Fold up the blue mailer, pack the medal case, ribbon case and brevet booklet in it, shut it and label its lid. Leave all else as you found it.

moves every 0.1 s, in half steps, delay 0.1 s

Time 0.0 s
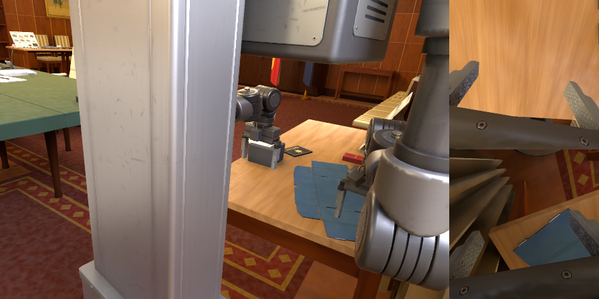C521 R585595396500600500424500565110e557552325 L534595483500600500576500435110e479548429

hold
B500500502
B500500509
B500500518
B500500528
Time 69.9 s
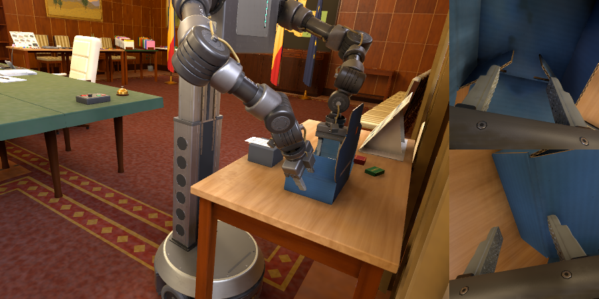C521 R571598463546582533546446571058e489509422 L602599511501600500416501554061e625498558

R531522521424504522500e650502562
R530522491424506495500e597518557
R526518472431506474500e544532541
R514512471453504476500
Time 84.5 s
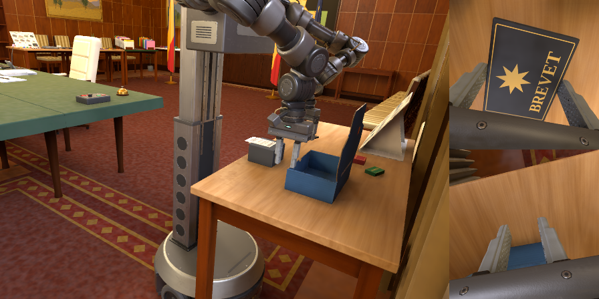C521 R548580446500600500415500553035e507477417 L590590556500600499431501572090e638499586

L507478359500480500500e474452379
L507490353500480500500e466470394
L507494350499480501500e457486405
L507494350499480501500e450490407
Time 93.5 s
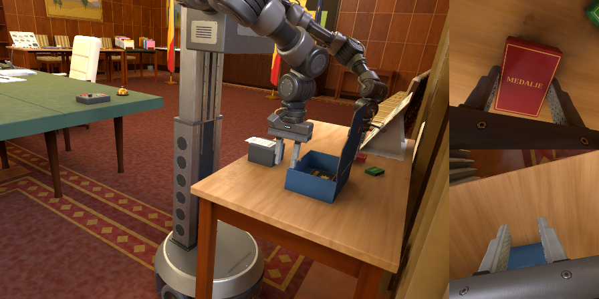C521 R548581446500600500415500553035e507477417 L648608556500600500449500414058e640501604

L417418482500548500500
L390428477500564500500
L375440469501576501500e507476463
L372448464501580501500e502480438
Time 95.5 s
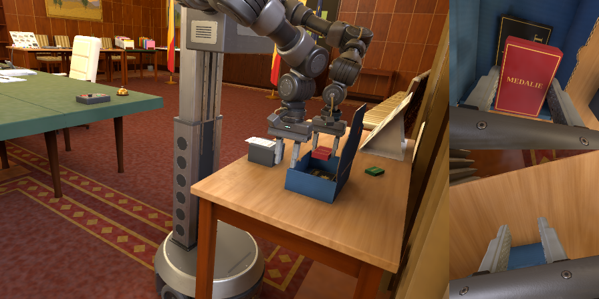C521 R547581446500600500415500553035e507477417 L595593503500600500416500554058e621495550

L511596498e469556496
L506580497e470544495
L501558501
L499540501
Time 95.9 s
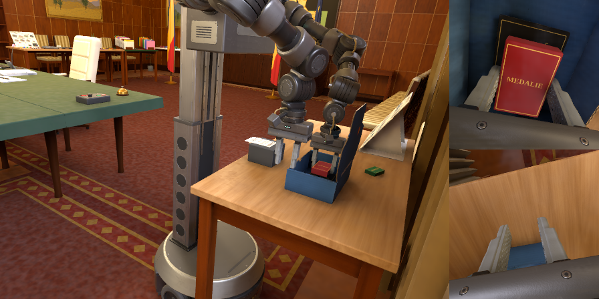C521 R548581446500600500415500553035e506477417 L596608503500600500416500554058e617503549

L500520500
hold
hold
hold
L500500500500500500511
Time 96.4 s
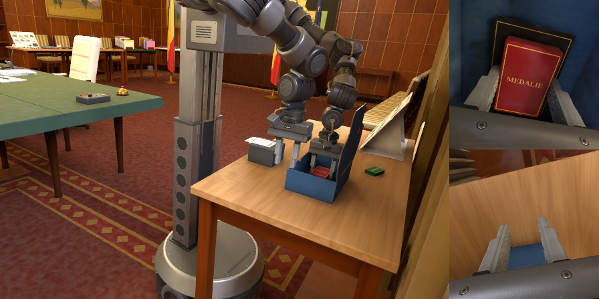C521 R547581446500600500415500553035e507477417 L596612503500600500416500554058e614506549

L500498500
hold
hold
hold
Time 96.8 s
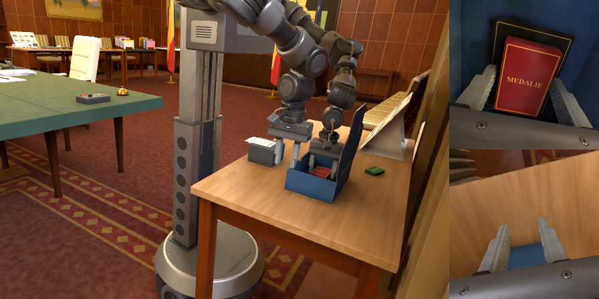C521 R547581446500600500415500553035e507477417 L596612503500600500416500554069e614506549

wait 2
L499496501
L497478503
L496448504
L491416508
L484390518e544432508
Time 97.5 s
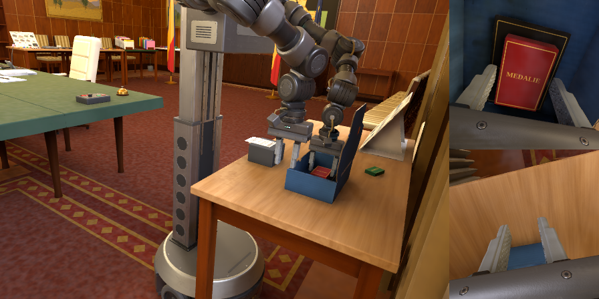C521 R547581446500600500415500553035e507477417 L596606504500600500416500554069e618502550

L496398542504504499500
L525428576509508497500
L556466606511512498500
L576490624513516499500
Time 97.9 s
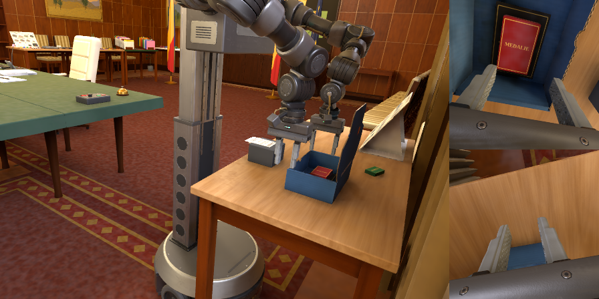C521 R547581446500600500415500553035e506477417 L596590510502600501417501556069e625492554

L582500631514518498500e557478589
L584502633514518498500e551476592
L584500630516516496500
L584500630516516496500
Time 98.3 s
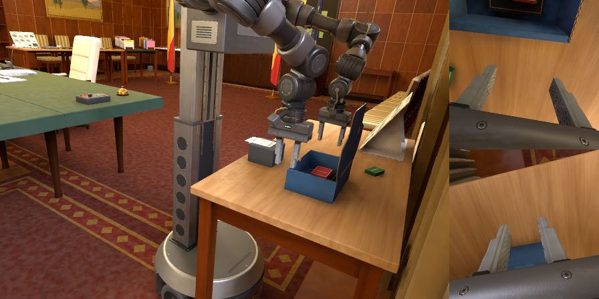C521 R548581447500600500415500553035e507477417 L613588538504599510424496565069e639487576

L583502628516518496500
L585502628514518498500
L581504591507518496500e519480576
L577508529497520494500
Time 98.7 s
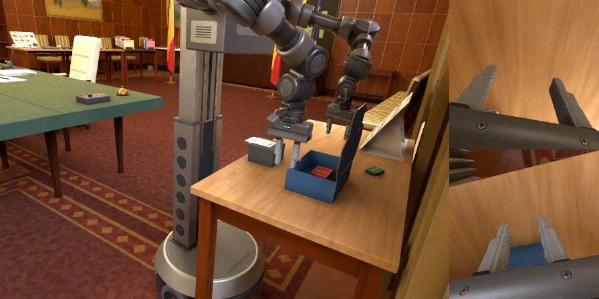C521 R547581446500600500415500553035e506477417 L626589559507598518431492572069e643485590

L569510454486522494500
L564514396478524494500
L559516362473526495500
L560518350470526495500e487512446
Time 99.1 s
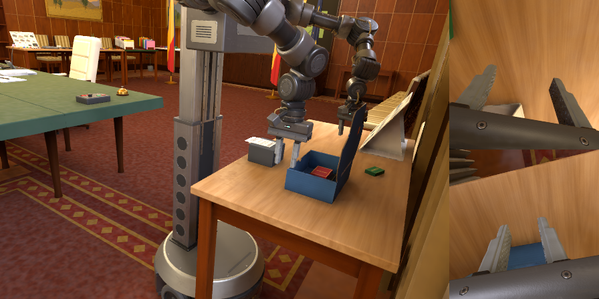C521 R547581446500600500415500553035e507477417 L642591552513599508444501583069e644484592

L559516370477516502500
L557518403492500515500
L553518428505488526500e463522403
L537536452506486524500e456536407
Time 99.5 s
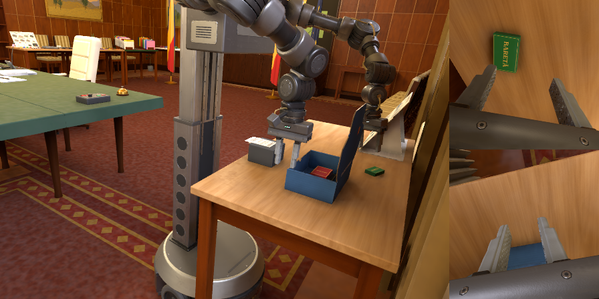C521 R547580447500600499415500553035e507477417 L653595530508600497449507586069e639488577

L521558472
L504558493
L501532501
hold
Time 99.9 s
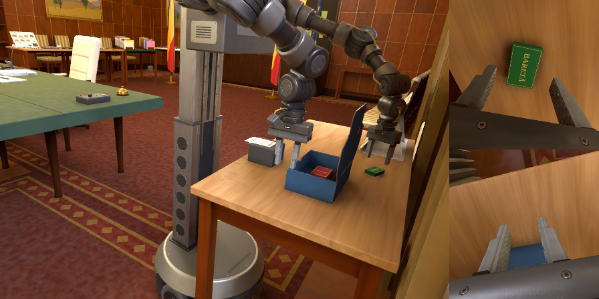C521 R547581446500600500415500553035e506477417 L657604525500600500445500583069e633496568

hold
hold
hold
L500522500500496500500
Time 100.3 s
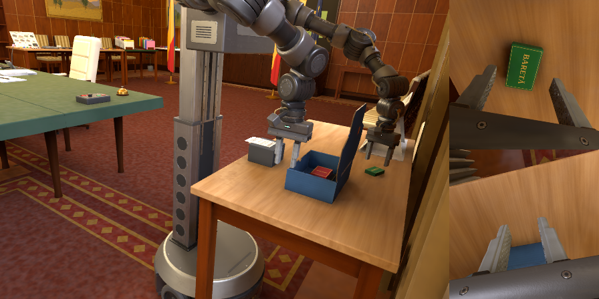C521 R547581447500600500415500553035e507477417 L657604526500600499445501583069e633496568

L500546503500494500500
L497558503
L500550500
L500530497
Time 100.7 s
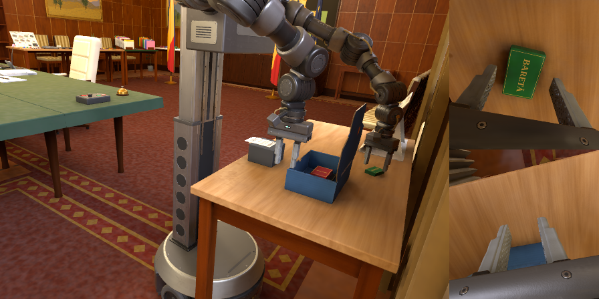C521 R547581447500600500415500553035e507477417 L657611526500600499443501582069e629502565

L500512500
hold
hold
L500500500
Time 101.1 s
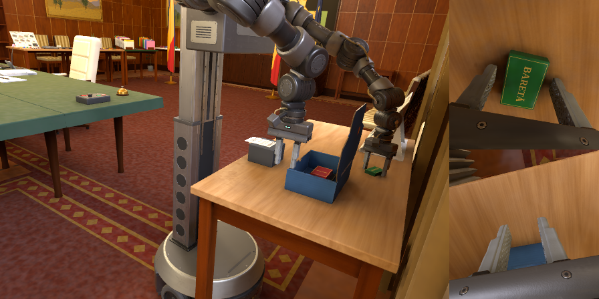C521 R547581446500600500415500553035e507477417 L657615526500600499443501582069e626505564

L500500500500500500473
hold
hold
hold
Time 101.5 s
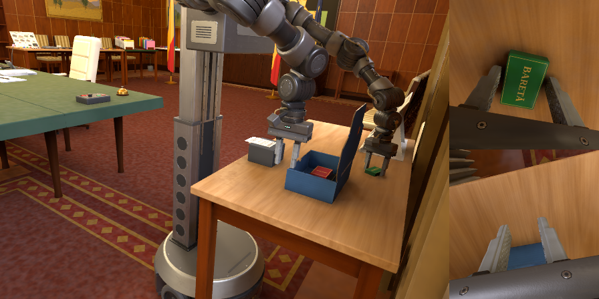C521 R547581446500600500415500553035e507477417 L657615526500600499443501582051e626505564

hold
hold
L500500500500500500496
hold
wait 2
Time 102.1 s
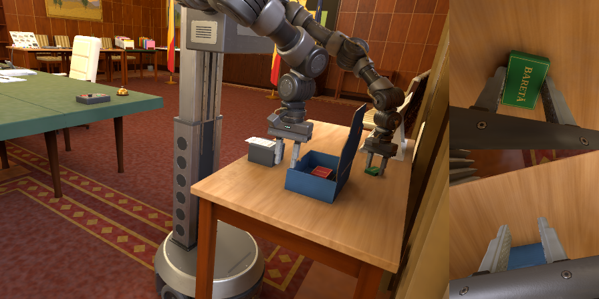C521 R547581446500600500415500553035e507477417 L657615526500600499443501582045e626505564

L500484500
L500456500
L494418508500496500500
L478388521501494501500
L462370536501490501500e568394587
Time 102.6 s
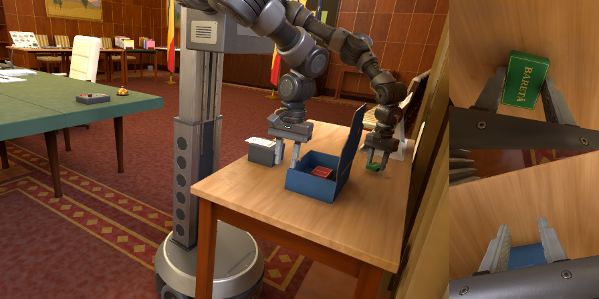C521 R547581446500600500415500553035e506477417 L656605526501600499442501581045e635494572

L451364547501486501500e557396592
L439370552500484503500e546408586
L432382548500484503500e530424573
L416416530501484501500
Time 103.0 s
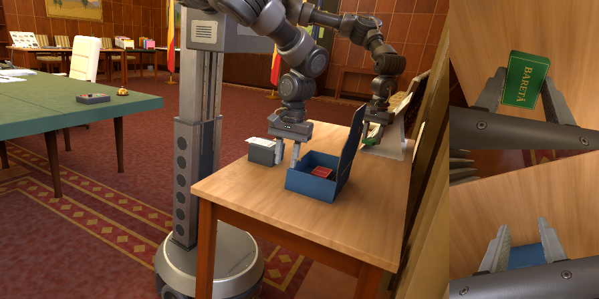C521 R547581447500600500415500553035e506477417 L647580535501600499435501576045e644476588

L392462500501484501500
L369510475501484501500
L360532459501484501500
L356538458501484501500e466546408
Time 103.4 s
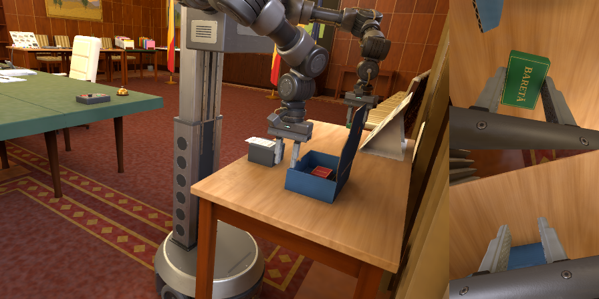C521 R547581447500600500415500553035e507477417 L626574534501600499427501568045e643478583

L354536462501484501500
L381528472500488500500
L431516485499492501500
hold
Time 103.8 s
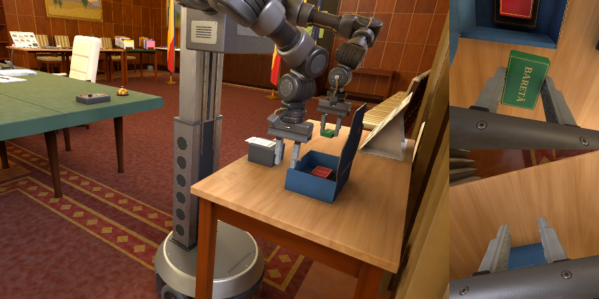C521 R547581446500600500415500553035e507477417 L603580528501600500422500562045e637485570

hold
hold
hold
hold
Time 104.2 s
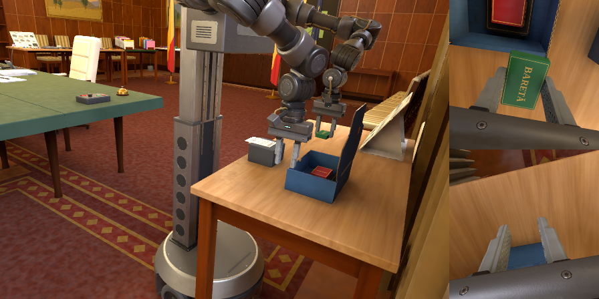C521 R548581447500600500415500553035e507477417 L600581527500600499421500561045e636486569

B496500503
B484500511
B470499520
B463499527
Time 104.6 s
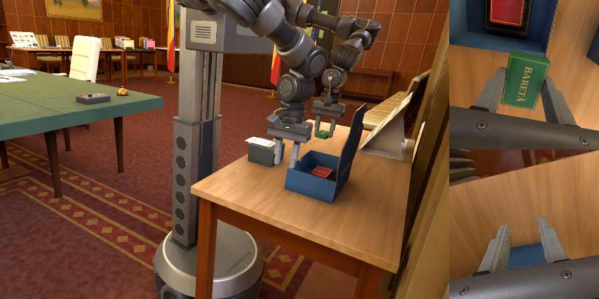C521 R546581448500600500414500552035e505477421 L599581530499600500420500560045e631486575

R494492511 L492494512 B470499523
R497496505 L497496505
R505504493
L513508484
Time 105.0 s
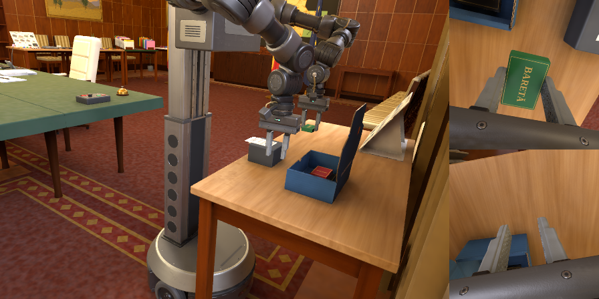C521 R542579460501600499412502547035e505477426 L590579544501600498417502555045e625486587

hold
hold
hold
hold
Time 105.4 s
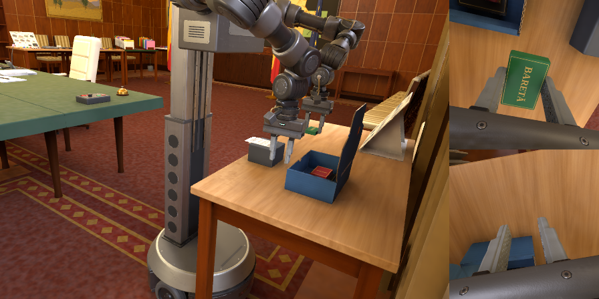C521 R545581457500600500412500547035e505477426 L593581541499600500417500556045e625486586

hold
hold
hold
hold
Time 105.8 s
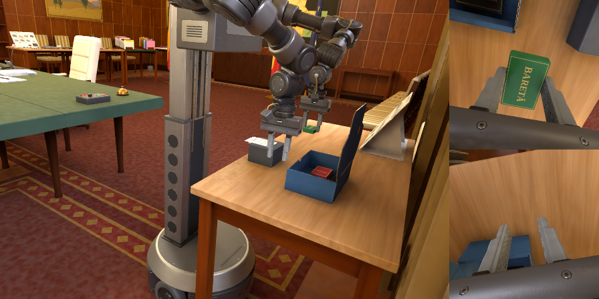C521 R544581457500600500412500547035e505477426 L592581541500600500417500556045e625486585

R505486503499466498500 L497498490
R515478503497434497500 L498502476
R524472501499412496500 L501506463
R524476498500410497500e513466503 L504508461
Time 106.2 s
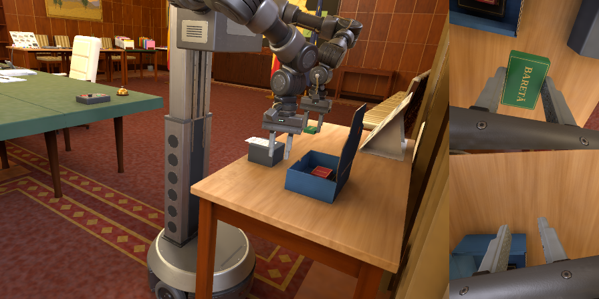C521 R545579458501600499404501529035e506475426 L592581540500600499417500556045e624486584

R524474498500410497500 L502506459500498500500
R523472502497410497500 L501504463
R521470503499410496500 L500502466
R521472503499408496500 L500504466
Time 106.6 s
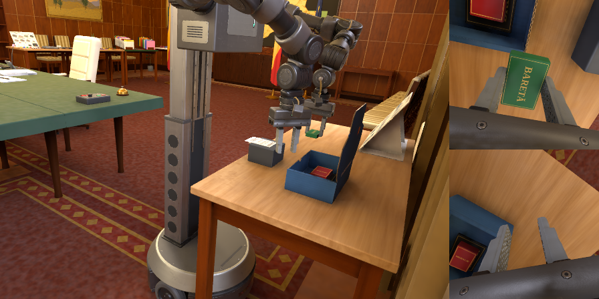C521 R550574457503600500404503471035e508469426 L592582532500600500417500555045e622487578

R524472501499408496500e508468504 L501506463
R523474499497410497500e514464507 L501506460
R524472501499410496500e511464507 L501504460500498500500
R523472502499410496500e507478505 L501504463
